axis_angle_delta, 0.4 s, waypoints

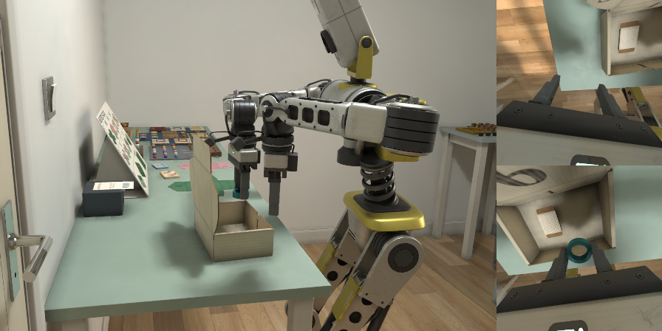R 353 73 121, 0 0 -100, 21 -98 0, 43. L 299 290 162, 0 0 -100, -17 -99 0, 70. Base. Camera 455 1271 497, -10 -96 -25, -100 9 3

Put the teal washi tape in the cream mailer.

right position: 3.5 0.7 -5.3; gripper: 3.9
left position: 0.0 0.0 0.0
base: 0.0 0.0 0.0
